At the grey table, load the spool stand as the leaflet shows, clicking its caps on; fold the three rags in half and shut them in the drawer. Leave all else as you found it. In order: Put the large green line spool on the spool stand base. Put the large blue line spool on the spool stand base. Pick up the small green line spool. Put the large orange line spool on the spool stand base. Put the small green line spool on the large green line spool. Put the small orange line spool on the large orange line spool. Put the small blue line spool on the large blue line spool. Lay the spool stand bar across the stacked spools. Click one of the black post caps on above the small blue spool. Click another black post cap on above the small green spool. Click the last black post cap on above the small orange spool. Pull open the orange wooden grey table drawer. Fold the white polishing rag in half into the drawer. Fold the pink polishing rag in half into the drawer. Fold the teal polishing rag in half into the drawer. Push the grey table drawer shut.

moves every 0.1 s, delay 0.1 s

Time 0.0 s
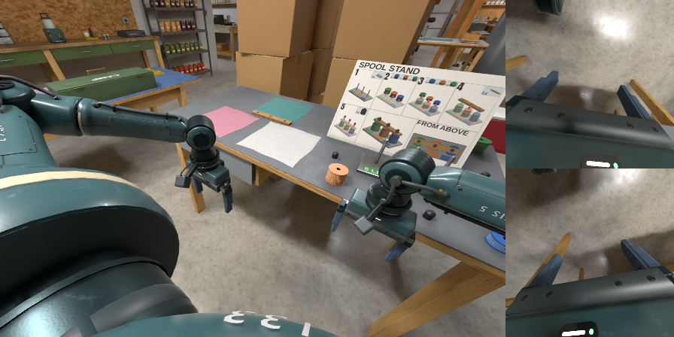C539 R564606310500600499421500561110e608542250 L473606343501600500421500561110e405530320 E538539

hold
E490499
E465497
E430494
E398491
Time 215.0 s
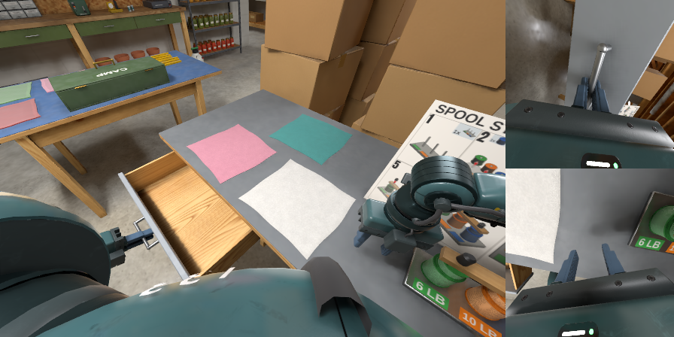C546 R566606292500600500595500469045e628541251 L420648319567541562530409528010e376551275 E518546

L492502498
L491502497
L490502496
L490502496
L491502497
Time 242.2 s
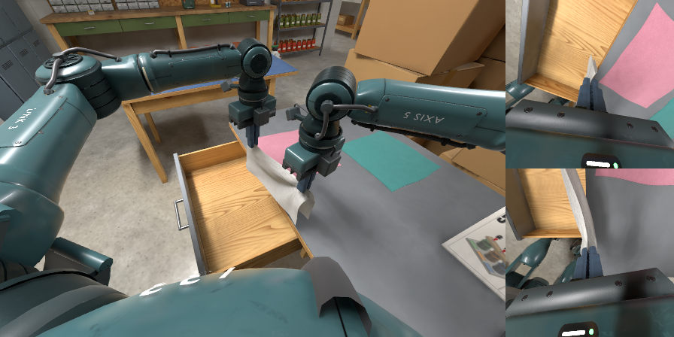C546 R527586317501600500581499558002e594530285 L499586356500600500581500558002e429534327 E518546

R474504498500504500500 L480504501500504500500
R474504497500504500500 L480504501500504500500
R474505496500504500500 L480505500499504500500
R475506495500504500500 L480505499499504500500
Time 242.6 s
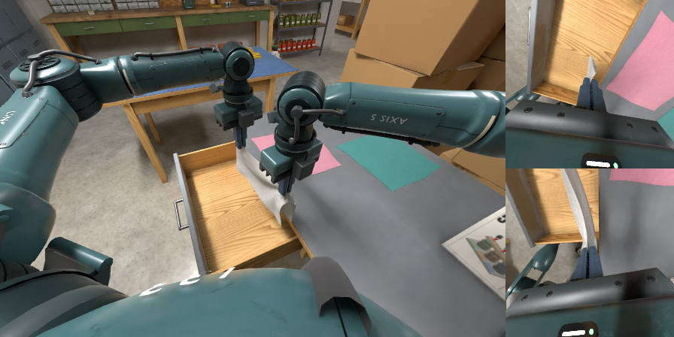C546 R518588316501600500584500554002e588531288 L492588357500600500584500554002e424534325 E518546

R474507495500504500500 L479506498500504500500
R472508495500504500500 L478508498500504500500
R471509494500504500500 L477509498500504500500
R471511494500504501500 L477511497500504500500
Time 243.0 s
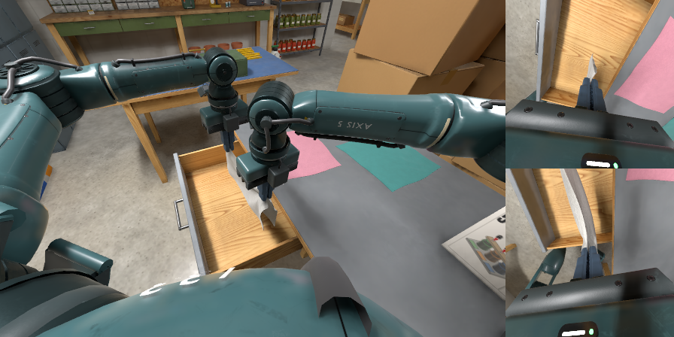C546 R507590314501600500587499549002e579532291 L484590356500600499587500549002e416536322 E518546

R471512494500504501500 L477512496500504500500
R472513493500504500500 L478513496500504500500
R473514494500503500500 L478514497500503500500
R475514494500503500500 L480515497500503500500
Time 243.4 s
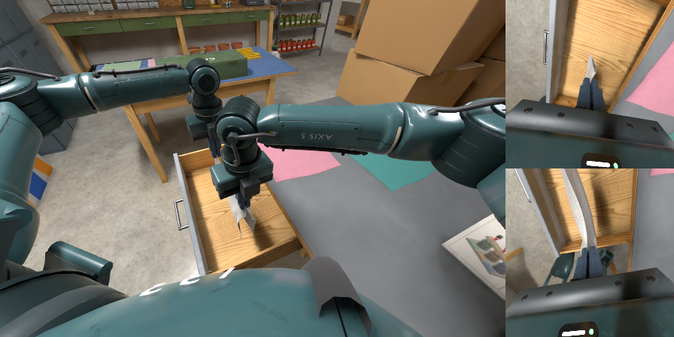C546 R494596311501600500590499544002e565535294 L473596354500600499590500544002e407538317 E518546

R477515494500503500500 L481516497500503500500e485501490
R479516495 L483516496
R483517496501502501500 L485516497500502500500
R486517496 L488516497
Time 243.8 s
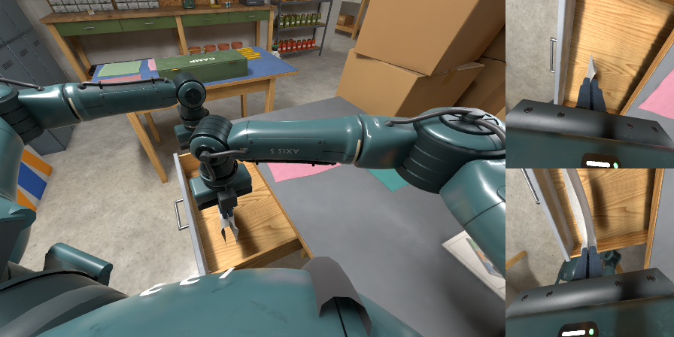C546 R485603309501600500591499541002e557539294 L465603353500600499591500541002e401540313 E518546

R489516496500501500500 L491517497
R491517497 L492518497
R493519498 L493519498
R495520498 L494519498
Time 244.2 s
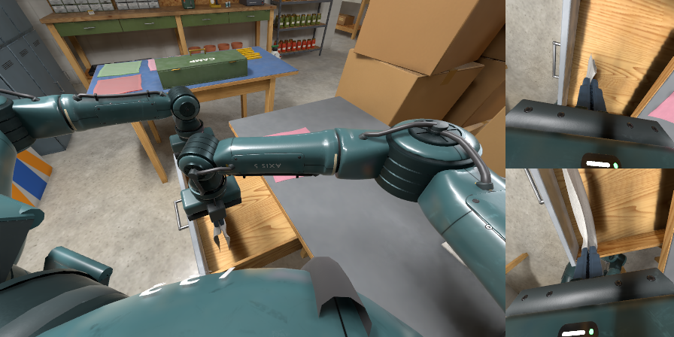C546 R481609307501600500592499540002e553542294 L462609352500600499592500540002e400542311 E518546

R495521498 L495520498
R495521498 L496521498
R496521499 L497522499
R498521499 L498522499
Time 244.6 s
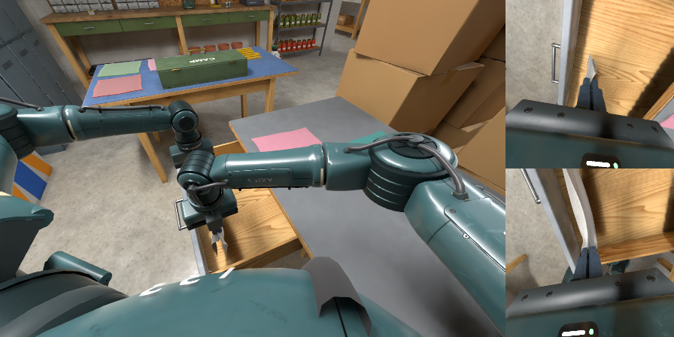C546 R478618306501600500592499540002e550548293 L459618351500600499592500540002e399545310 E518546

R499519499 L498519499
R500512499 L499512500
R499504500
hold
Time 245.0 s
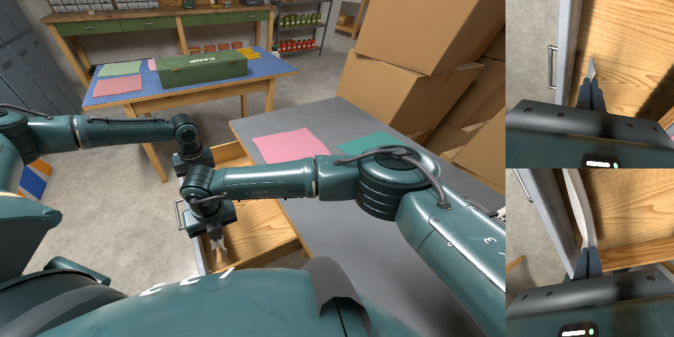C546 R478625306500600500592500540002e549551293 L459625350500600499592500540002e399547311 E518546

R500500500
hold
hold
R501500501
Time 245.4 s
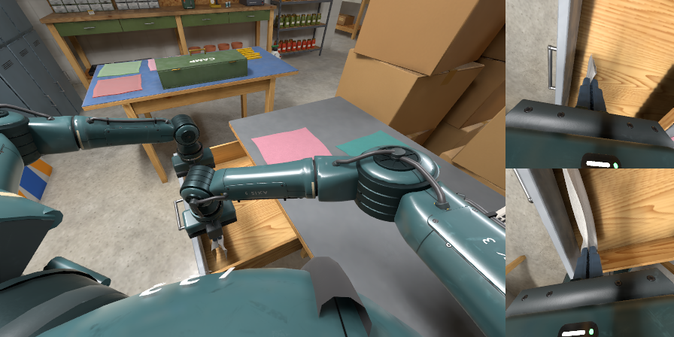C546 R478625306500600500592500540002e549551293 L459625350500600499592500540002e399547311 E518546

hold
hold
hold
hold
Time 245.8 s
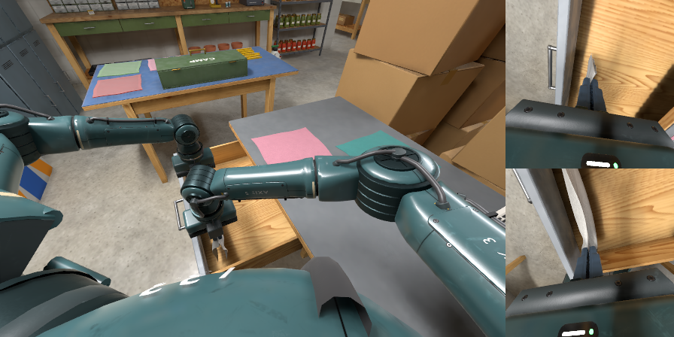C546 R478625306500600500592499540002e549551293 L459625351500600499592500540002e399547311 E518546

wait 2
R500504500 L500504500
R500509500500501500500 L501509500
R501511500 L502512500500501500500
R502511500 L502511501
R505511501 L504511502
